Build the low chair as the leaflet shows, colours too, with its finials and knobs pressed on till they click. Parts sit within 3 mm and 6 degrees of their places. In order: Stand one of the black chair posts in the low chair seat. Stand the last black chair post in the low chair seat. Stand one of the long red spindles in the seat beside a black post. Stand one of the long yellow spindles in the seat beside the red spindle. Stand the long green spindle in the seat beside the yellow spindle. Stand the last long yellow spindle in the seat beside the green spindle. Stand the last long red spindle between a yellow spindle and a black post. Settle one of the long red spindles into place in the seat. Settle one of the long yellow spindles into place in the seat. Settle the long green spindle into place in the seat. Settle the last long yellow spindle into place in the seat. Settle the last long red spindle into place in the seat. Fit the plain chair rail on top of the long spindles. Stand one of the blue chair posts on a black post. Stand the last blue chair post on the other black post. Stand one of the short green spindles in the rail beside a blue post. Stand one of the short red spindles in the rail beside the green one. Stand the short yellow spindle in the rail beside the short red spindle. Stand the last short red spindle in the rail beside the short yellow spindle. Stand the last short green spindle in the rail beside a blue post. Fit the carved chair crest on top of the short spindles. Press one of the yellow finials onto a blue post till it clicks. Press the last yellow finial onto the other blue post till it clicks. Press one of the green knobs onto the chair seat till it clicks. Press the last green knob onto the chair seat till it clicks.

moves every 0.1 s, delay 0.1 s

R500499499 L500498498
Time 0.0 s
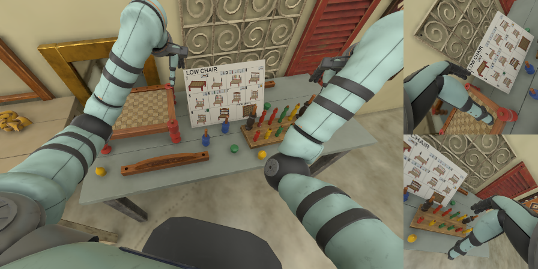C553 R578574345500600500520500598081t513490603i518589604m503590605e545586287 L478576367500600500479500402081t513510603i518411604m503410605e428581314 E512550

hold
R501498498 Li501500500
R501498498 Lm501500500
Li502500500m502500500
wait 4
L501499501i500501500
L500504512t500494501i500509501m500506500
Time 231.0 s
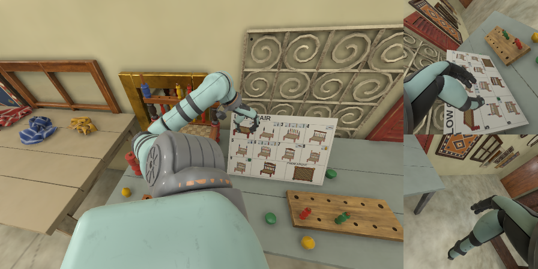C543 R634577197499600500599501516081t513490603i518589604m503590605e573594194 L533603359500600501400500498031t513482604i520439605m505439605e449592338 E581543

L535520462499514500500e528518504
L536520461500514499500
L537520461500514499500
L536520461499513499500e535518500
L536520462499513499500e537520497
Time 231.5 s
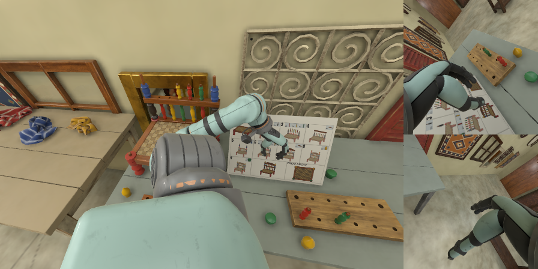C543 R634577197499600500599501516081t513490603i518589604m503590605e573594194 L553614339500600501403499524031t513482604i520439605m505439605e464600340 E581543

L536520462500512499500e539519494
L536519461500512500500e540518491
L536521461500511500500e540518487
L535524463500511499500e537519482
L530527468500510499500e530519479
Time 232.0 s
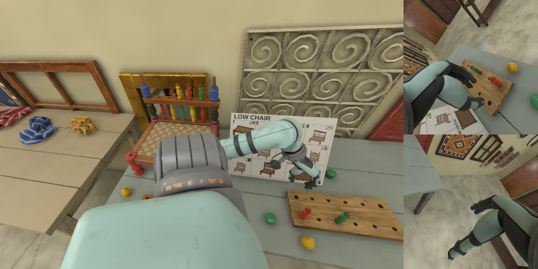C543 R634577197499600500599501516081t513490603i518589604m503590605e572594194 L572627319499600500411499545031t513482604i520439605m505439605e484610337 E581543

L523531474500508499500e521517477
L515531482500506499500e512514479
L508527490500505499500
L503518495500503499500
hold
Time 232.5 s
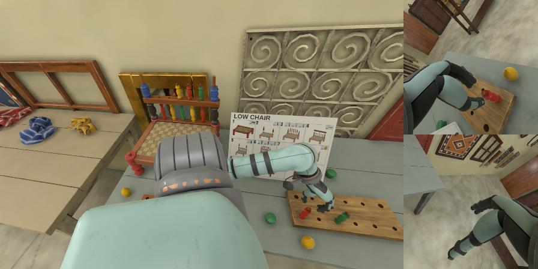C543 R633577197499600500599501516081t513490603i518589604m503590605e572593195 L582643310499600500417499556031t513482604i520439605m505439605e494618327 E581543

hold
L499498499
hold
L499504499500501500500
L499514499
L499522498
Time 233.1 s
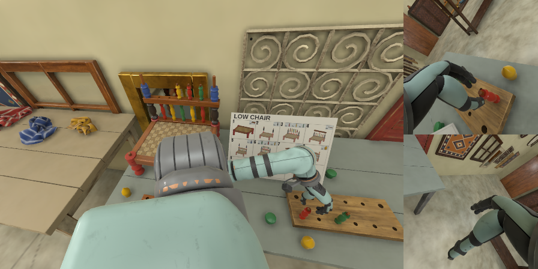C543 R633577197499600500599501516081t513490603i518589604m503590605e572593195 L582646310500600500418500557031t513482604i520439605m505439605e494618326 E581543

L499526499e496507486
L499524500e497507487
L499518499
L499511499
hold
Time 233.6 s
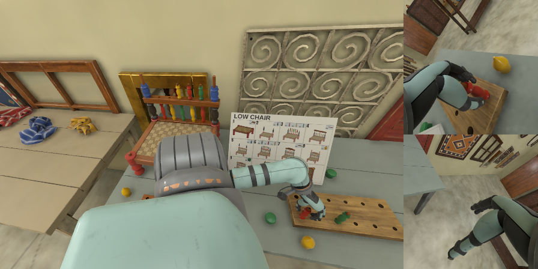C543 R633577197499600500599501516081t513490603i518589604m503590605e572593195 L582659309499600500418500557031t513482604i520439605m505439605e492621320 E581543

hold
hold
Lt500495500i500504500m500505500
hold
Li500504500m500505500
Lt500496500i500504500m500505500
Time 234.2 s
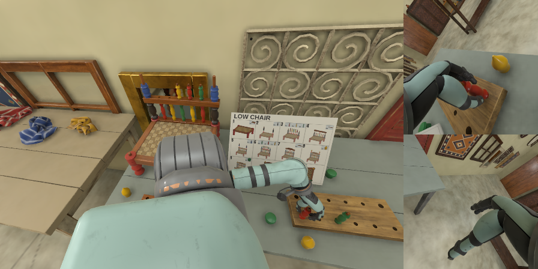C543 R633577197499600500599501516081t513490603i518589604m503590605e572593195 L582659310500600500418500557023t513478604i520442605m505443605e492621320 E581543

Lt500496500i500504500m500505500
Li500504500m500505500
Lt499496500i500504500m500505500
Lt499501500i500504500m500501500
Li500502500
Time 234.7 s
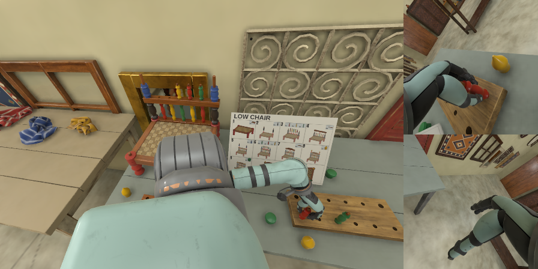C543 R633577197499600500599501516081t513490603i518589604m503590605e572593195 L582659310500600500418500557015t513475605i520447605m505448606e492621320 E581543

Lt501494498m500503498
Lt501488497i499502499m500506498
hold
L499493499i499504499
L499482499
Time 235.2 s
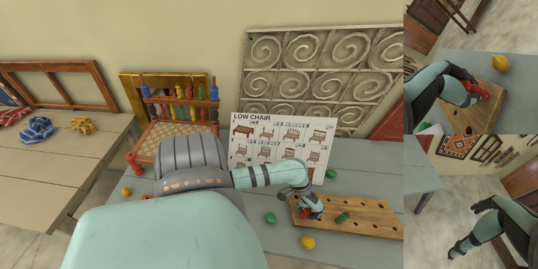C543 R633577197499600500599501516081t513490603i518589604m503590605e572593195 L582659310499600500418500557013t513474604i520447605m505449606e492621320 E581543

L495471503500497499500m500506497
L489464509500494499500
L480464517500492500500t501490497i499505498e484491514
L472468525500491500500t501488496m499507497e476490514
L467472530500490500500t501487496i499506498e469487515
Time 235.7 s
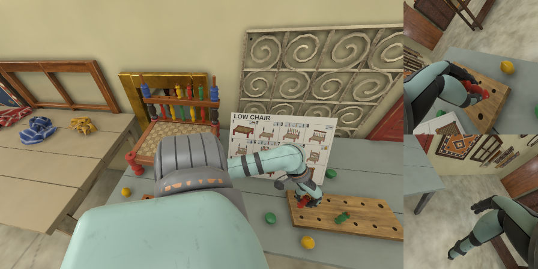C543 R633577197499600500599501516081t513490603i518589604m503590605e572594195 L575643315501600500412500548013t513474604i520448605m506449605e487618326 E581543

L465475532499489501500e466485514
L465475532500488501500e466484511
L465474532500487500500e466483509
L465474532500486500500e466482507
L465475532500486500500e467481505
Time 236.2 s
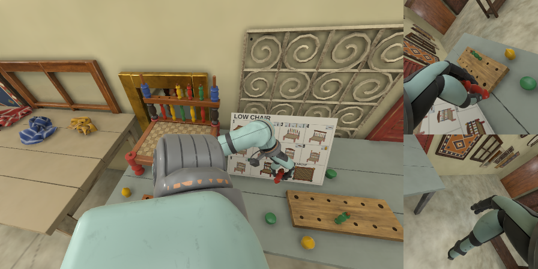C543 R634577197499600500599501516081t513490603i518589604m503590605e572594195 L557629333501600500404501527013t513474604i520448605m505449605e469610332 E581543

L465475532500485500500e468481503
L465474532500485501500e470481501
L465474532500485501500e472481499
L465474532500484500500e473481497
L465475532500484500500e475481497
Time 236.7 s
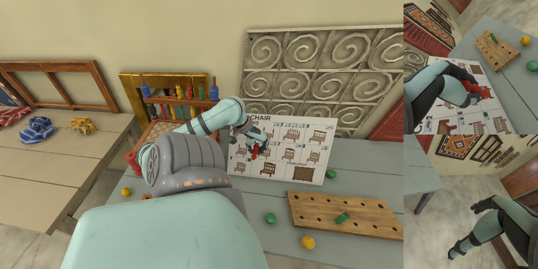C543 R634577197499600500599501516081t513490603i518589604m503590605e573594194 L538616351501600499400501499013t513474604i520448605m505449605e451600333 E581543

L465475532501484501500e477481497
L465474532501483501500e479481497
L465474532500483500500e481481497
L465475532500483500500e483482497
L465475532500483500500e486482498
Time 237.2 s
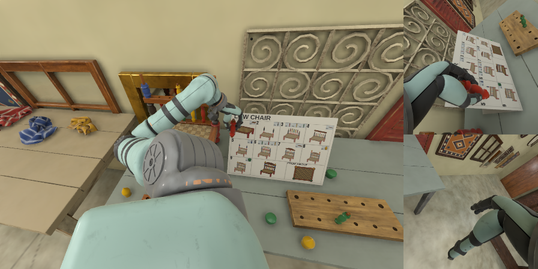C543 R634577197499600500599501516081t513490603i518589604m503590605e573593194 L519602369501600499405500468013t513474604i520448605m505449605e439589331 E581543

L465474531500483500500e487480499
L465474531501483501500e489481500
L465474531501484501500
L465474532500484500500
L465475532500484500500
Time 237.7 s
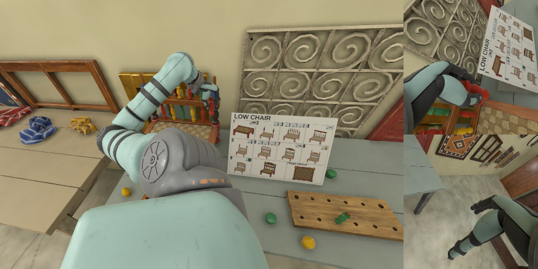C543 R634577197499600500599501516081t513490603i518589604m503590605e573593194 L500588387501600499420500441013t513474604i520448605m505449605e432578330 E581543

L465475532501484501500e500489506
L465474531501484501500e505494509
L465475531501484500500e505491510
L465475532501484500500e509491514
L465475532500485501500e511491515
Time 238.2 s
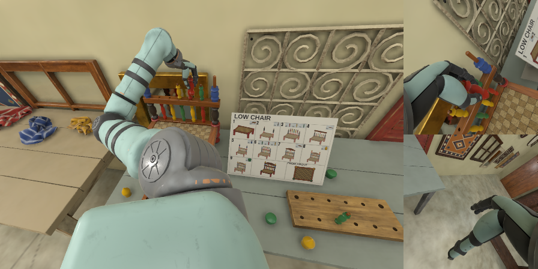C543 R634577197499600500599501516081t513490603i518589604m503590605e573593194 L480575404501600499441500419013t513474604i520448605m505449605e432570334 E581543

L464478532500486501500
L463481533501486501500
L462488534501486501500
L462498534501487501500
L467513530501488501500
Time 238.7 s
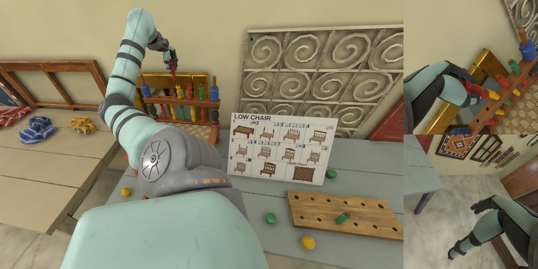C543 R634577197499600500599501516081t513490603i518589604m503590605e573594194 L461566423502600499464500407013t513474604i520448605m505449605e437562342 E581543

L475531524501488501500
L483541515501489501500
L491543506501491501500
L496538501501493501500
L499530499
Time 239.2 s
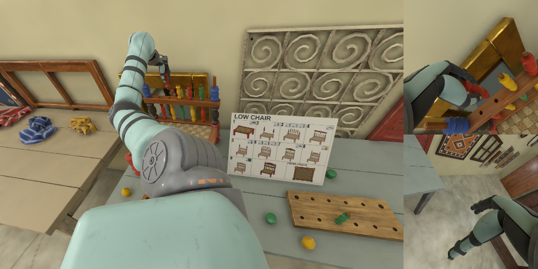C543 R634577197499600500599501516081t513490603i518589604m503590605e573594194 L451585432501600500483500401013t513474604i520448605m505449605e440567343 E581543

L500519499500499500500
hold
hold
hold
L498501498501500500500
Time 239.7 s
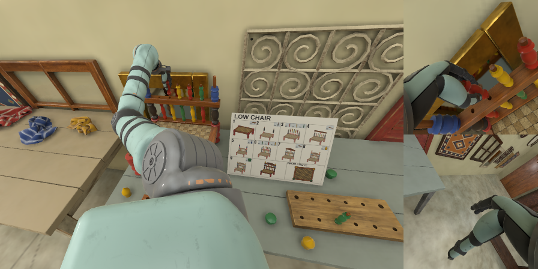C543 R634577197499600500599501516081t513490603i518589604m503590605e573594194 L451592433501600500485500401013t513474604i520448605m505449605e441573342 E581543

L497504497502500500500
L497505497e501509497
L498505498501500499500
L499504499
L500504499
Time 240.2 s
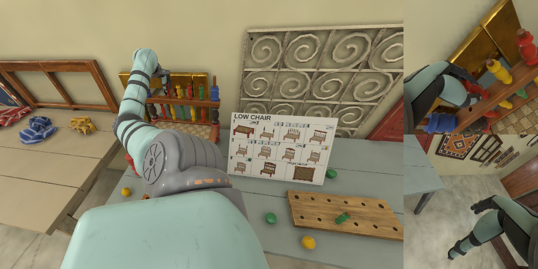C543 R634577197499600500599501516081t513490603i518589604m503590605e573593194 L450595432502600502485502401013t513474604i520448605m505449605e441576340 E581543

L500504499
L499503499
L499501499
hold
hold
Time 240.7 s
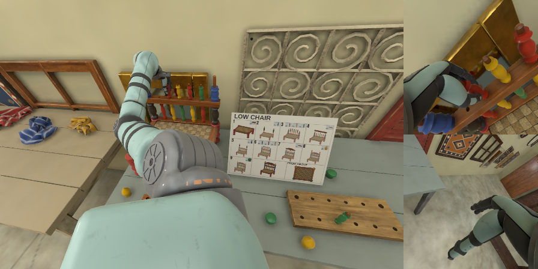C543 R634577197499600500599501516081t513490603i518589604m503590605e573593194 L450597433502600502485502401013t513474604i520448605m505449605e441577340 E581543

hold
Lt500494499i500503499m500503499
Lt500499500i500500501m500501500
Lt500501500i500499500m500499500
Lt500501500i500498500m500498500
Lt500502500i500498500m500497500
Lt500503500i500497500m500497500
Lt500507500i500493500m500492500
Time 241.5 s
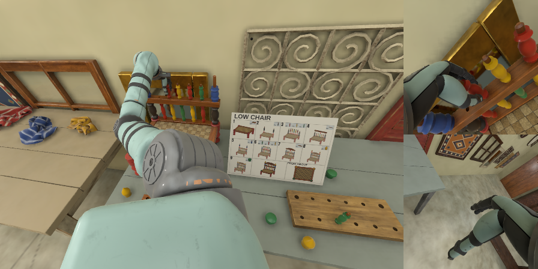C543 R634577197499600500599501516081t513490603i518589604m503590605e573593194 L450597432502600502485502401018t513476605i520445606m505447605e441577340 E581543

Lt500506500i500494500
Lt500504500
hold
hold
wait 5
L499492498
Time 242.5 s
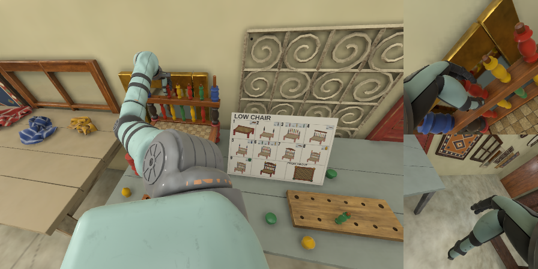C543 R634577197499600500599501516081t513490603i518589604m503590605e573593194 L450597432502600502485502401031t513482605i520439606m505439605e441577340 E581543

L499480498
L500468498
L500459498
L503453495500503500500
L510450490500506501500
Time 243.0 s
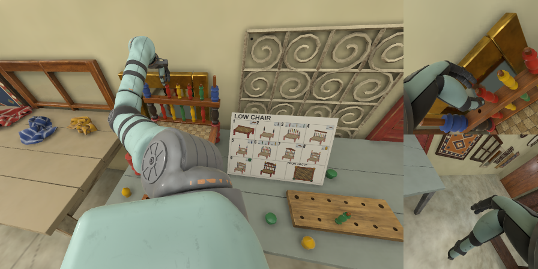C543 R634577197499600500599501516081t513490603i518589604m503590605e573593194 L450582432502600502484502401031t513482605i520439606m505439605e440570342 E581543

L521458482500508501500
L532474473500509500500
L538490468500510499500e494508493
L541503466500511499500
L541512466499512500500
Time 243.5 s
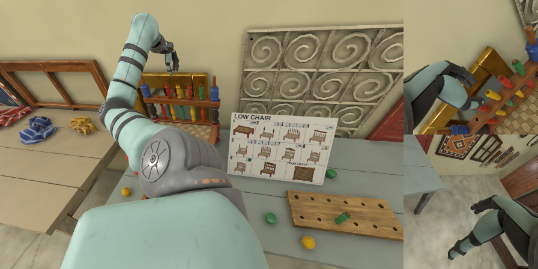C543 R634577197499600500599501516081t513490603i518589604m503590605e573594194 L466568420501600503468503405031t513482605i520439606m505439605e436564341 E581543

L540516466499512500500
L540517466499512499500
L541517466499513499500e502518495
L541517466499514499500
L540517467499514499500
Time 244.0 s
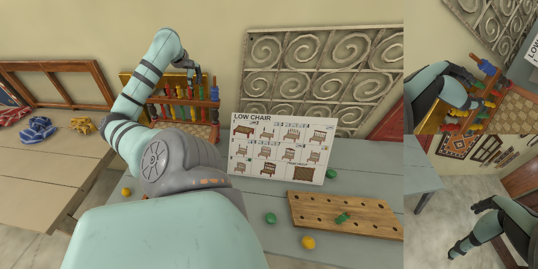C543 R634577197499600500599501516081t513490603i518589604m503590605e573593194 L488577402500600502447502415031t513482605i520439606m505439605e434572336 E581543

L541517467499514499500
L541517466499514499500
L541517465499514499500e511515503
L540518466499515500500e514516505
L531513474500512500500
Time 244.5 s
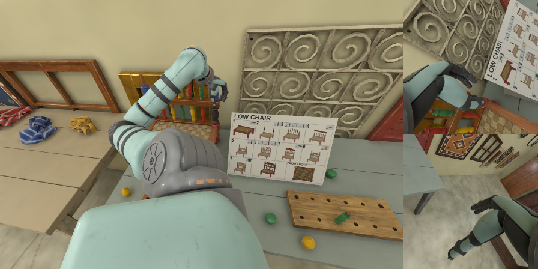C543 R634577197499600500599501516081t513490603i518589604m503590605e573594194 L511587384501600501427501431031t513482605i520439606m505439605e438579336 E581543

L515505487500506499500
L503500496
hold
hold
hold
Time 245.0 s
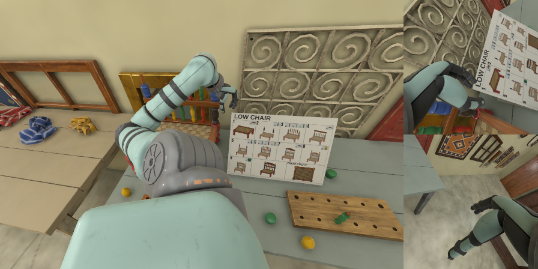C543 R634577197499600500599501516081t513490603i518589604m503590605e573594194 L517590380501600501422502438031t513482605i520439606m505439605e440582337 E581543

L517506485500506500500
L534514471500513500500
L540516466499515500500
L541516466499515500500e524511512
L540516466500515500500e526513511
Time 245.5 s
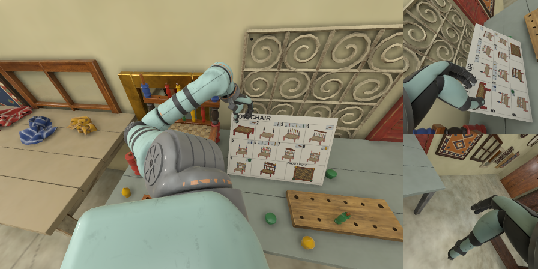C543 R634577197499600500599501516081t513490603i518589604m503590605e573594194 L531596369500600501412501452031t513482605i520439606m505439605e445584340 E581543

L540516466500515499500e527511511
L540515466500515499500e530510512
L540516466500515500500e533511511
L540516466500515500500e536511510
L540516466499515499500e538512507
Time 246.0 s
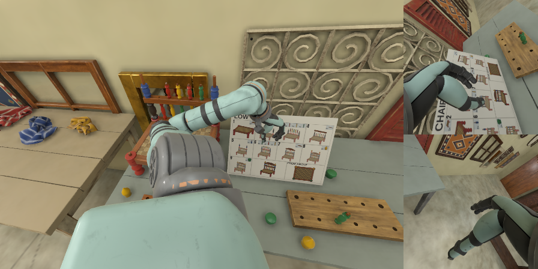C543 R634577197499600500599501516081t513490603i518589604m503590605e573594194 L554606351500600501402500479031t513482605i520439606m505439605e461590347 E581543

L540516466499514499500e540513505
L540515466500514499500e543514501
L540515466500514499500e544515497
L540516466500513500500e545516493
L540516466500513500500e545516490
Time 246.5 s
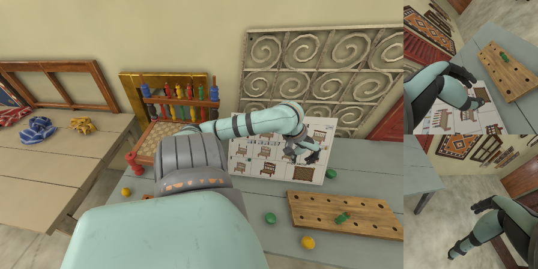C543 R633577197499600500599501516081t513490603i518589604m503590605e572594194 L576616333500600500400500505031t513482605i520439606m505439605e483596349 E581543

L540516466500512499500e544516486
L540516466499512499500e544515482
L540516466499511499500
L539518467500511499500
L537522469500510499500
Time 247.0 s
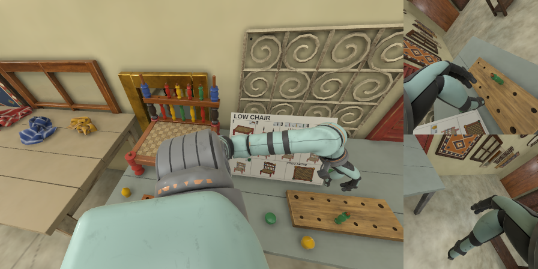C543 R633577197499600500599501516081t513490603i518589604m503590605e572593195 L598626316500600500404500527031t513482605i520439606m505439605e507604342 E581543

L530527474500509499500
L521530480500507500500
L512528488500505500500
L505523494500504499500
L501513498
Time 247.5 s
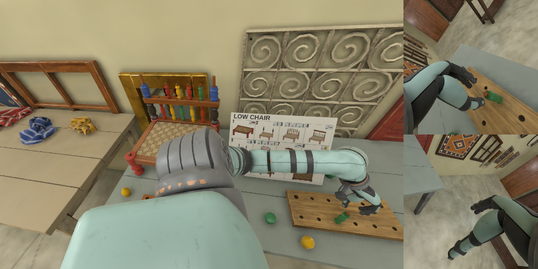C543 R633577197499600500599501516081t513490603i518589604m503590605e572593195 L611642306499600500408499540031t513482605i520439606m505439605e520608332 E581543

hold
L499499499
hold
L499500499
L499509499
L499519499501501500500
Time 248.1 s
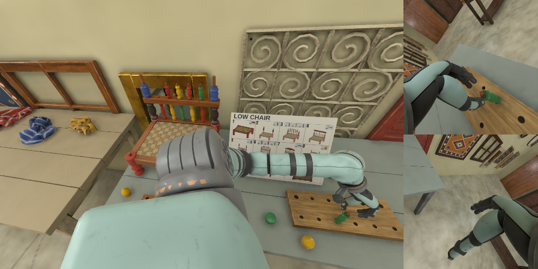C543 R633577197499600500599501516081t513490603i518589604m503590605e572593195 L611644305500600500409500541031t513482605i520439606m505439605e520609330 E581543

L498525499e498508489
L499526499
L499521499
L499515499
L499507500
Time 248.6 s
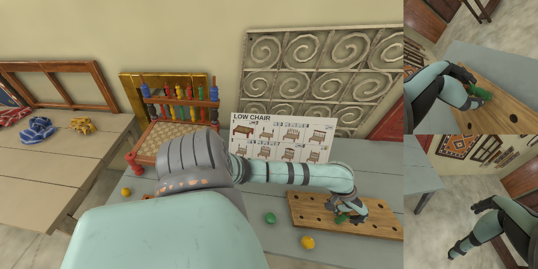C543 R633577197499600500599501516081t513490603i518589604m503590605e572594195 L611657305500600500409500542031t513482605i520439606m505439605e519613326 E581543

hold
hold
hold
Lt500494500i500506500m500505500
hold
Li500506500m500505500
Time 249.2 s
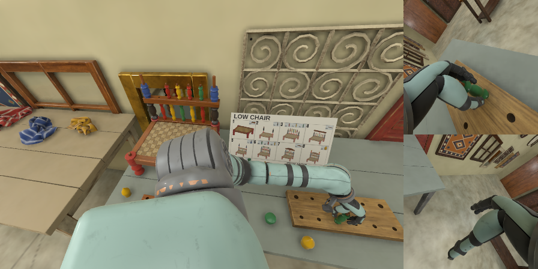C543 R633577197499600500599501516081t513490603i518589604m503590605e572594195 L611660305500600501409500542026t513480605i520441606m505441606e519613325 E581543

Lt500495500i500506500m500506500
Lt500496500i500506500m500505500
Lt500496500i500506500m500506500
Lt500501500i500501500m500506500
Lt500498499i499503499m500501499
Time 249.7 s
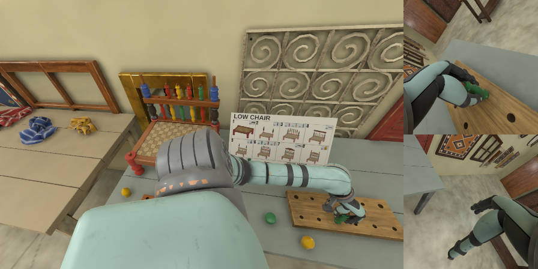C543 R633577197499600500599501516081t513490603i518589604m503590605e572594195 L611660305500600501409500542015t513476605i521448606m505448606e519613325 E581543

Lt501492498i499505498m500502498
Lt501486496i499507498m500503498
L499492499i499505498
L499481499500499500500t501488497i499506498
L494472503500497500500t501489497m500505498
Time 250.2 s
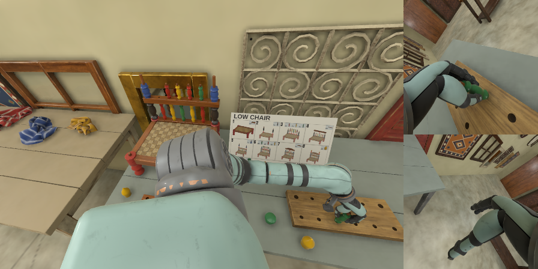C543 R633577197499600500599501516081t513490603i518589604m503590605e572594195 L611658305500600501409500542013t512474604i521449606m505449605e519613326 E581543

L487465509500495500500
L477466516500493500500t501489497i498507498
L468471523500491500500t502487496m500506497
L462475527500490500500t502486496i498508497e464496519
L460477529500490500500e462494518
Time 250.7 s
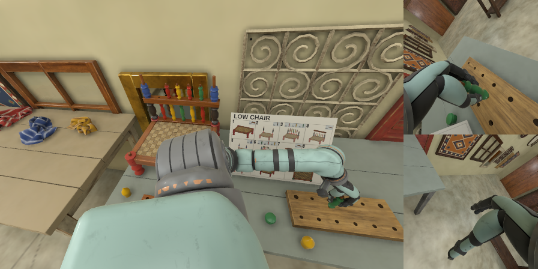C543 R633577197499600500599501516081t513490603i518589604m503590605e572593195 L600641314500600501404500530013t513474604i520449606m505449605e509610334 E581543

L460478529500489500500e461490517
L460478529500488501500e461487516
L460478529500488501500e461486514
L460478529500488500500
L460477529500487500500
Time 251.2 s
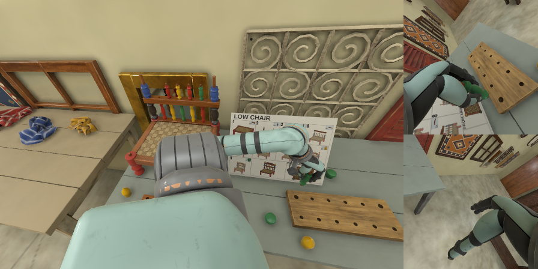C543 R633577197499600500599501516081t513490603i518589604m503590605e572594195 L578630330501600501400501508013t513474604i520449605m505449605e487605343 E581543

L460478529500486501500
L460478529500486501500e462483503
L460478529500486501500e462484499
L460478529500485500500e463483496
L460478529500485500500e464483494
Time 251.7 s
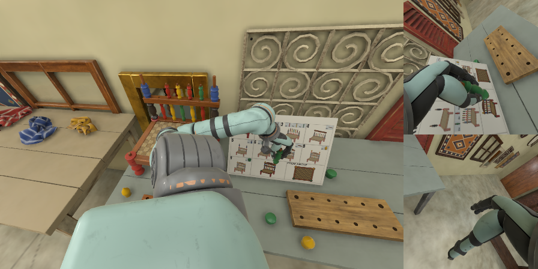C543 R634577197499600500599501516081t513490603i518589604m503590605e573594194 L557618346500600500402500482013t513474604i520449605m505449605e465595345 E581543

L459478529500485501500e466484492
L459478530500484501500e469485490
L460477530501484500500
L460477529501484500500
L459478529500484501500
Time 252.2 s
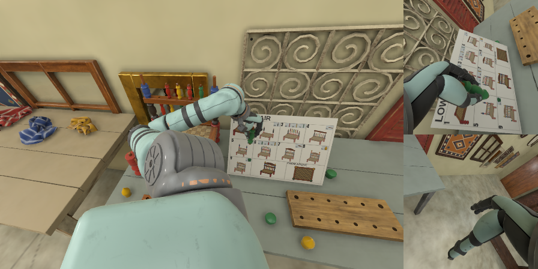C543 R634577197499600500599501516081t513490603i518589604m503590605e573594194 L535606362501600500411501455013t513474604i520449605m505449605e447587340 E581543

L459478530500484501500
L469482523500488500500e484491491
L484491510500494500500e495497496
L495497502
hold
